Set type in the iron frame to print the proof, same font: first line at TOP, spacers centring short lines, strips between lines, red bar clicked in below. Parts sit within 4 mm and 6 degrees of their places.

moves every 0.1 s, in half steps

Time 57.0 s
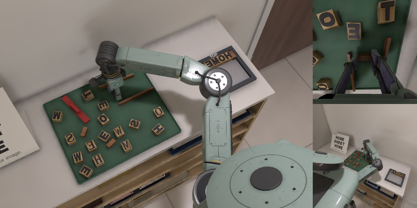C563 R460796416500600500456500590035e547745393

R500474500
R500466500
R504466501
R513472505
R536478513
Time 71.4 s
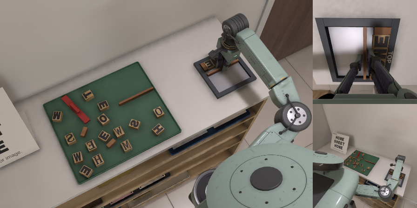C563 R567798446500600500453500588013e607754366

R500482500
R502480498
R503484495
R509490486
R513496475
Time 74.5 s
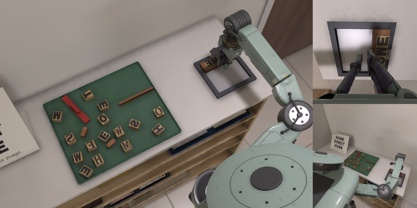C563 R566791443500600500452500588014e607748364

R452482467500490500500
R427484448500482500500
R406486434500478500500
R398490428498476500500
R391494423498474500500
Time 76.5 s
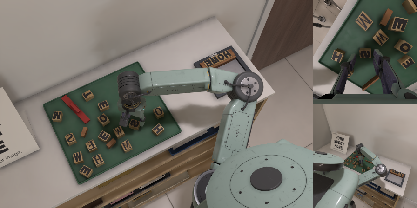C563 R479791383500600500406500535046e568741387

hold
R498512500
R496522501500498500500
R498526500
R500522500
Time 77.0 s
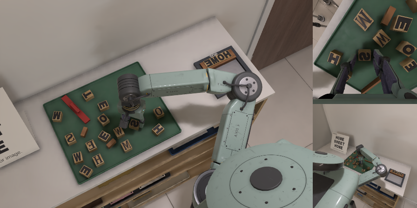C563 R478795383500600500406500534046e568742388

R500516500
R500512500
hold
R500502500
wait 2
R500500500500500500460
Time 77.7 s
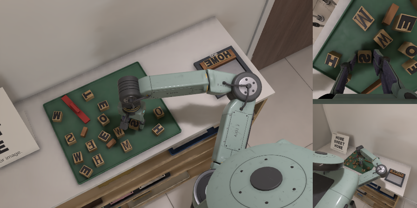C563 R478797383500600500406500534046e568744388

R500500500500500500460
R500500500500500500460
R500500500500500500460
R500500500500500500464
hold
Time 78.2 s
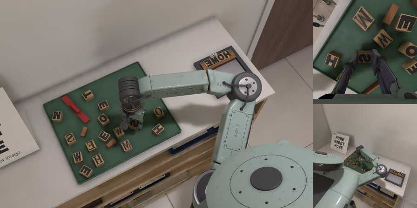C563 R478797383500600500406500534035e568744388

hold
hold
R500494500
R500486500
R500474500
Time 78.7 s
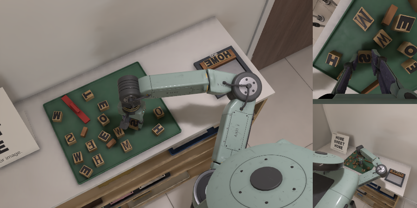C563 R478796383500600500406500534035e568743388

R500466500
R505466503
R512474508500502500500
R533482521500508500500
R564486539500514500500
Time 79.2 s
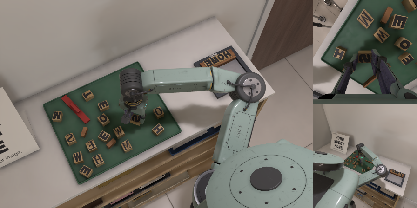C563 R482788385500600500407500537035e571740386

R588486555500518500500
R602488564500520500500
R607492569500522500500
R609494570500522498500
R609496568502522498500
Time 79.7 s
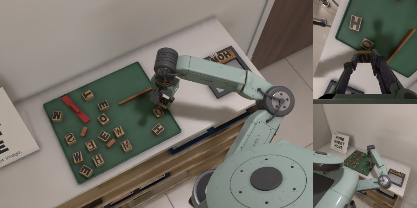C563 R509785402499600499416499554035e593745376

R611500570502522498500e556508457
R609502570500522498500e550484448
R607502571500522498500e540476450
R607502571502522500500e533492462
R609506570502522500500
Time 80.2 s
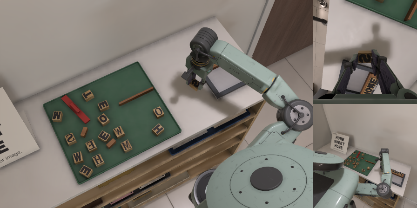C563 R536785419499600499427500569035e606744363

R609508570502524498500
R609508570502524498500
R605506569502522498500
R605508569502522498500
R593508562502518498500
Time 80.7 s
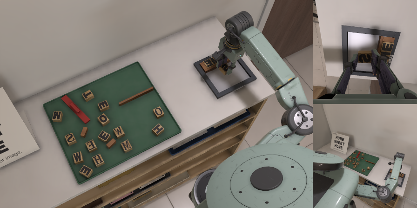C563 R570787439499600499446500584035e609747361

R574506547502514498500
R550504534502512500500
R527504521
R510504510502502498500
hold
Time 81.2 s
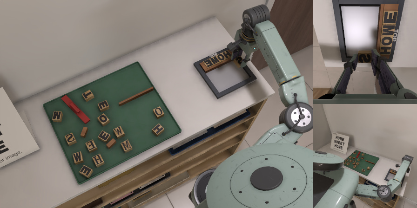C563 R582789447500600500453500588035e608748363

hold
hold
R498514500
R498528500
R500532500
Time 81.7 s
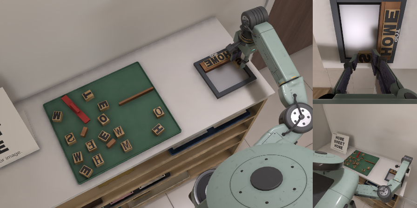C563 R582792447500600500453500588035e608750363

R502528502
R502520502
R504512501
R504506501
R502504502
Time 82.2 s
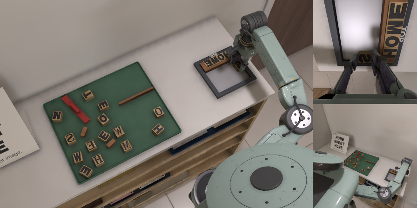C563 R583797447500600500453500588035e609752363

R500502502
hold
hold
R500500500500500500510
R500500500500500500506
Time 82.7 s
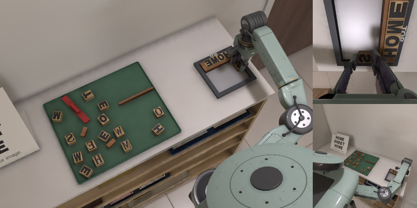C563 R583797448500600500453500588037e609752363

hold
hold
R500498500
R500486500
R498472500
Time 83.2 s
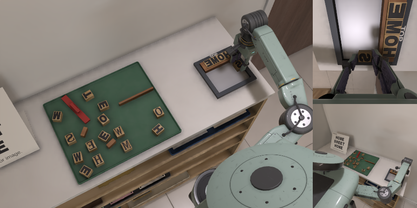C563 R583795448500600500453500588041e609752363

R490472494
R481482486
R452488467500502500500
R422488449
R403488439500502500500
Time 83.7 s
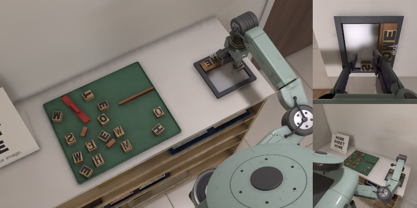C563 R570790440500600500454500589041e610748361

R393488431500504500500
R388490428498506502500
R388492428498504502500
R389494430498504500500
R386494428
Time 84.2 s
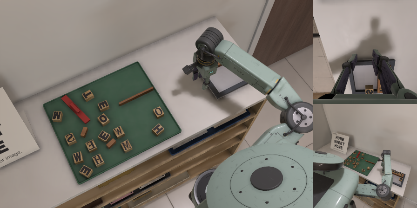C563 R542788422501600501457500591041e607744362

R390496428498504502500e466474522
R386498427498504502500e458470525
R389500430
R389500430498504502500e445494547
R388500428e437508557
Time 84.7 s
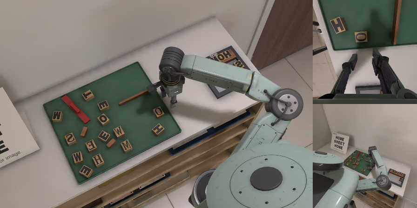C563 R509788401500600500461500592041e595737371

R391502430500504500500e425494551
R389504430500504500500e414504556
R389504430498504502500e407510553
R386504428498504502500e397498545
R391504430e388506543
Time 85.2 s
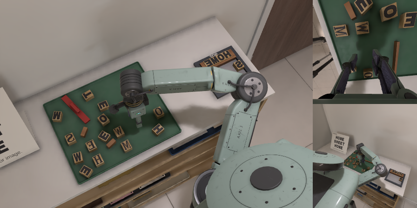C563 R478788382501600501464500593041e570737385

R391504430500504502500e385510535
R389506430498504502500
R389504432500504500500e374506513
R391502432500504502500e373516507
R391504430498504502500e374506493
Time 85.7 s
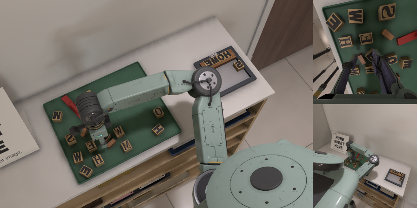C563 R447790363500600500468500595041e536739391

R395504433e385494478
R412504443500502502500e407494475
R431502458500502502500e427498477
R460502476500502502500
R479502490
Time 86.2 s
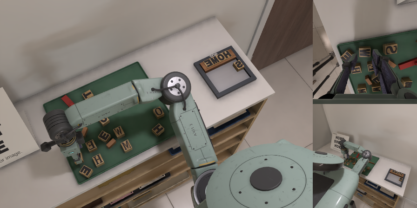C563 R429791351501600500470500595041e512738385

hold
R498500500
hold
hold
R500512500500498500505
R500522500
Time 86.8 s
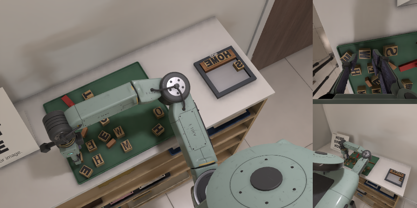C563 R428792351500600500469500595043e511739385

R500526500500498500500
R500522500
R500518500
R500512500
R500506500
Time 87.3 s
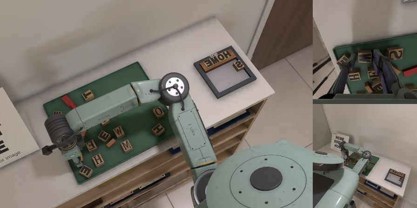C563 R428797351500600500468500595046e511741386

hold
hold
R500500500500500500460
R500500500500500500460
R500500500500500500460
R500500500500500500461
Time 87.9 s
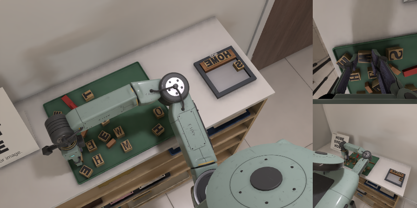C563 R428797351500600500468500595036e511741386

hold
hold
hold
hold
R500498500
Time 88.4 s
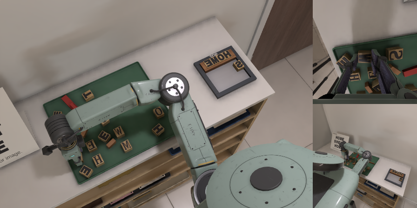C563 R428797351500600500468500595035e511741386

R500490500
R500480500
R500468500
R500464502
R507472505
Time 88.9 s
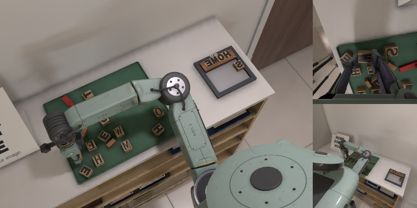C563 R428791351500600500468500595035e512739385

R519482512
R546488531500498500500
R572488548
R593488560500496500500
R602490564
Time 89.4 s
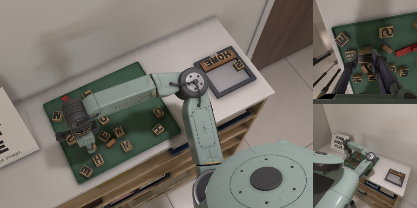C563 R443787360499600500467499594035e529738389

R607492569500496498500
R605494569
R605496569500496498500
R607496571
R607496571500496498500
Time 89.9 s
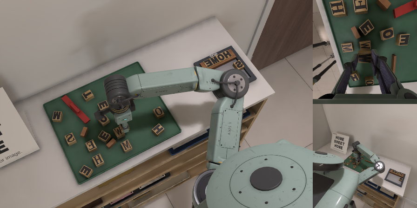C563 R472785379499600500464499593035e561743390

R607498571e607512473
R605502569500496498500e602496460
R607502571
R609502570502496498500e589500450
R605502569e579494448
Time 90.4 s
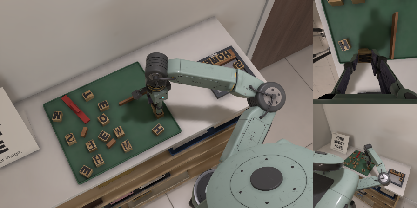C563 R499785396499600500461500592035e588745379

R607502571502498500500e569502450
R607504571500496500500e560494448
R607506571e551494452
R607504569502496498500e541504462
R605504569
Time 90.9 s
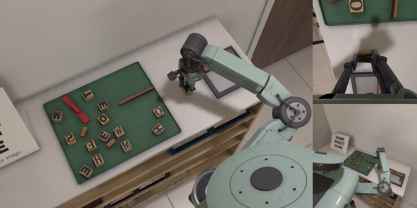C563 R531786416499600500457500590035e604746366

R606506571500496500500e527502472
R606506571e519488473
R603504568502498498500e513496483
R603504568503496497500e509506492
R596506565
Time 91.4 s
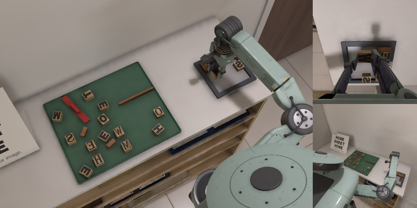C563 R560788435499600499454500589035e609746361

R579504554502498500500
R560504542
R534504525502498498500
R515502513
hold
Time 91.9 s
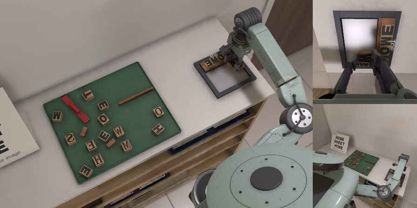C563 R575789444500600500453500588035e608748363

hold
hold
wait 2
R498502500
hold
hold
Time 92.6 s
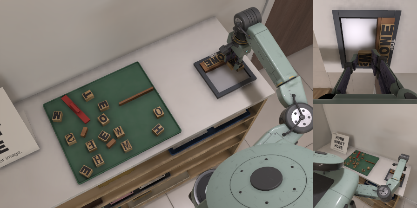C563 R575789444500600500453500588035e608748363

hold
R500514500
R500528500
R500532500
R500526500
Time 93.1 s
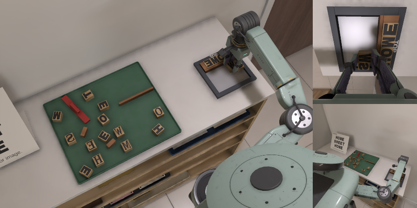C563 R575794444500600500453500588035e609750363

R504518499
R506512501
R504508501
R502504500
R502502500
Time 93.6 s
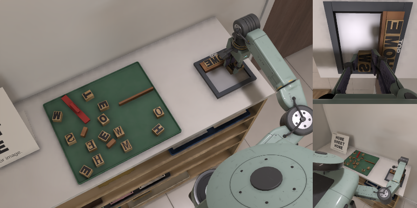C563 R576797444500600500453500588035e610752362

hold
hold
hold
R500500500500500500510
R500500500500500500506
hold
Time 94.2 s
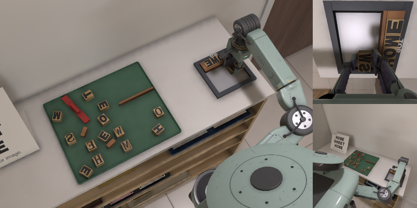C563 R576797444500600500453500588041e610752362

hold
R500492500
R500476500
R494470499500498500500
R487478495500496500500
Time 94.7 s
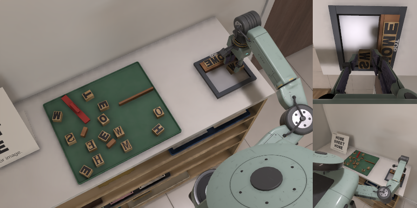C563 R575792444500600500452500588041e609750362

R463482488500488500500
R431484476500476500500
R401486468500466500500
R390490463500462500500
R377490459498458500500
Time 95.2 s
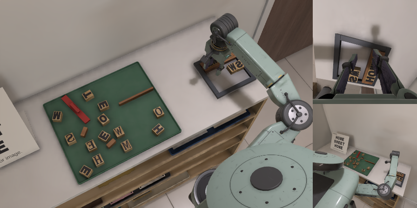C563 R552789437500600501430500571041e606748365

R379492459498458500500
R379494461500458502500
R377496459500458502500
R379498461498460500500
R377500459498458500500
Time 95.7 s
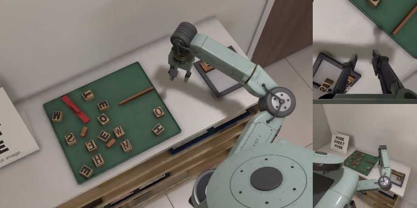C563 R518788426500600500408500539041e593746376

R379502459500458502500
R381504460500458502500
R379504459498458500500
R379504459498460500500
R381506460500460502500
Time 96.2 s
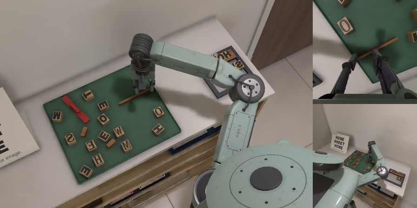C563 R484788415501600499400501500041e571746388

R381506460500458502500
R381506460500458502500
R381504460500460502500
R396504465500466502500
R416504471500470502500
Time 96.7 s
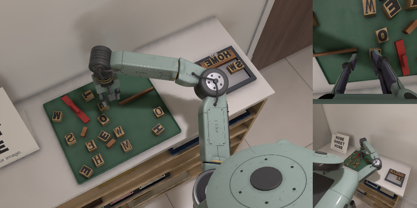C563 R456790406500600499406500466041e543747394

R445504483500480502500
R470504492500490502500
R487504497
hold
hold
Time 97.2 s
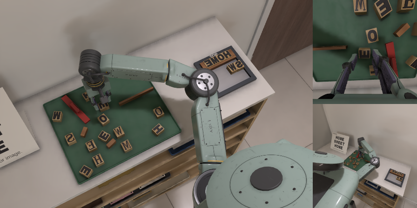C563 R448791403500600499410500457041e536748394

hold
hold
R500510500500498500505
R502522500
R502526500
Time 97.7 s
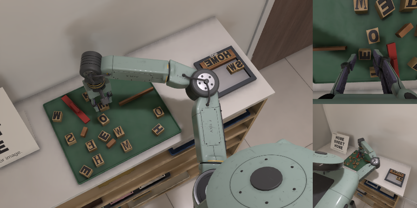C563 R448794403500600500410500457046e536749394

R500524500
R500516500
R500512500
hold
hold
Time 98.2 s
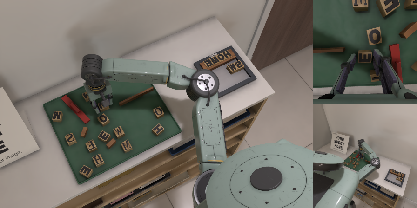C563 R448797403500600500410499457046e537751395

hold
R500500500502500500460
R500500500500500500460
R500500500500500500460
R500500500500500500460
R500500500500500500464
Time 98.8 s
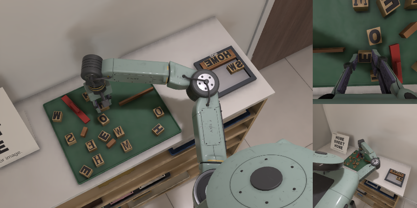C563 R448797403500600500410500456035e537751394

hold
hold
hold
R500494500
R500486500
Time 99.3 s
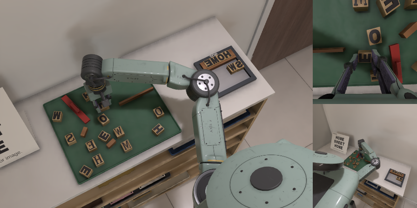C563 R448797403500600500410500457035e537751394

R500474500
R500464500
R504466501500502500500
R515476503500506500500
R542482513500516498500
